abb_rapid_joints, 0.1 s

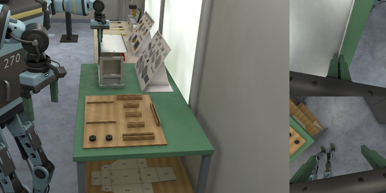R joints -21 135 30 107 124 -71 36, 425 -322 328, 0 0 -100, 0 -100 0, 110. L joints 102 123 -86 111 91 -95 -75, 150 642 242, -1 0 -100, -89 -46 1, 3. Torso joints 503. Base. Camera 930 -980 772, -25 86 -45, 95 31 5
T_ROB_R: MoveAbsJ [-21.1,135.2,30.4,107.3,123.9,-70.7,35.8], vmax, fine, tool0;
T_ROB_R: g_MoveTo 110.0;
T_ROB_L: MoveAbsJ [102.1,123.4,-86.1,110.9,91.0,-95.0,-75.1], vmax, fine, tool0;
T_ROB_L: g_MoveTo 2.6;
Set_torso [503.2];
Set_base [0.0,0.0,0.0];

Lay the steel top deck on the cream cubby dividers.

T_ROB_R: MoveAbsJ [-21.1,135.1,30.4,107.3,123.9,-70.7,35.7], vmax, fine, tool0;
T_ROB_L: MoveAbsJ [102.3,123.9,-86.0,111.5,90.7,-94.4,-75.0], vmax, fine, tool0;
T_ROB_L: g_MoveTo 0.2;
